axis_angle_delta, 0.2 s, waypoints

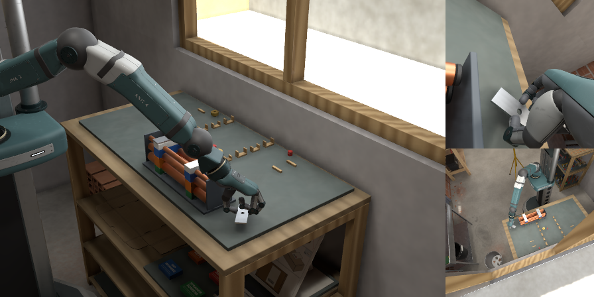R 569 477 39, 3 -3 -100, 71 71 0, 14, tips 18 26 107, 17 66 108, 6 44 66. Base. Camera 1456 -250 853, -71 53 -47, 60 80 -1

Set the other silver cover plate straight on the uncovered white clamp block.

position: 0.4 0.0 4.8; rotation: 0.06 0.06 -1.00 0.5; gripper: 0.0; thumb: 0.0 0.9 -0.4; index: 0.2 -0.9 -0.3; middle: 0.0 0.1 -0.2
base: 0.0 0.0 0.0
